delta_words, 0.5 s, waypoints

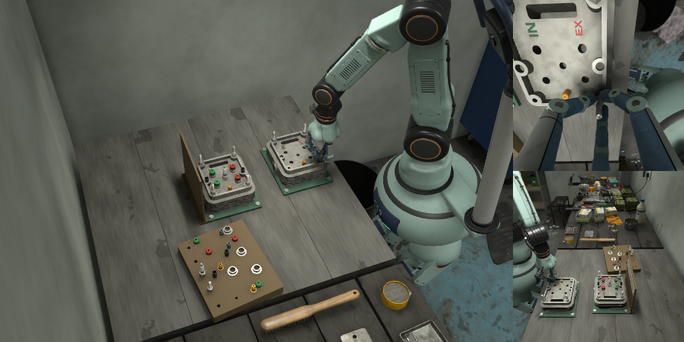R 203 1197 1197, 0 100 -1, 98 0 -20, 11, tips 0 -13 147, 14 2 146, -7 12 147. Base. Camera 1287, 0 73 69, 100 -1 0

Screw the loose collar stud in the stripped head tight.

R up 1 open 17t500491500i505509500m489500500 B500500500
